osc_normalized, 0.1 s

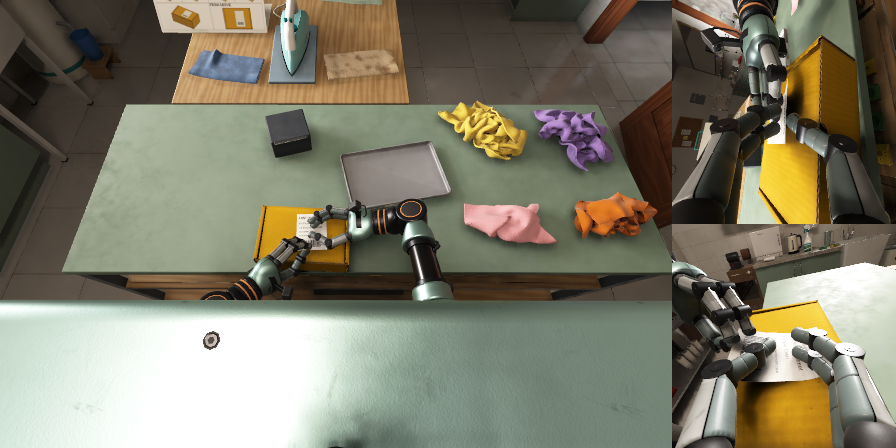R 399 53 948, 1 96 -26, 99 -4 -12, 16, tips 0 -17 145, 12 16 146, -12 16 147. L 342 78 955, 69 -64 -35, -47 -2 -88, 5, tips 0 11 145, 12 -11 147, -12 -11 146. Base. Head 0 66. Camera 107 0 1628, 41 0 -91, 0 -100 0

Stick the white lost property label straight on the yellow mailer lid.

[0.000, 0.000, 0.000, 0.000, 0.000, 0.000, 0.62, 0.000, 0.000, 0.000, 0.000, 0.000, 0.000, 0.000, 0.000, 0.000, 0.000, 0.000, 0.000, 0.000, 0.000, 0.000, 1.00, 0.000, -0.010, 0.000, 0.000, 0.009, 0.000, 0.000, 0.009, 0.000, 0.000, 0.000, 0.000, 0.000, 0.000]
